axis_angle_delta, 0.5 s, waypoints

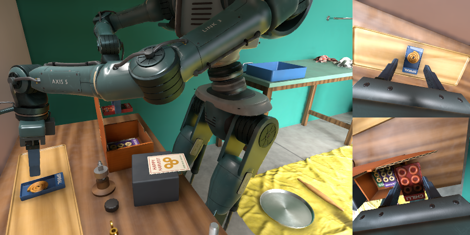R 311 -175 132, 0 -1 -100, -11 -99 1, 57. L 567 -4 89, 17 1 -99, 0 -100 -1, 68. Base. Camera 494 568 413, -46 -79 -40, -87 50 0

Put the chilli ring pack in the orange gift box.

right position: 0.7 10.0 -1.8; rotation: 0.73 -0.66 0.16 0.2; gripper: 5.4
left position: 0.2 -0.7 -1.6; rotation: -0.24 -0.96 -0.16 0.4
base: 0.0 0.0 0.0
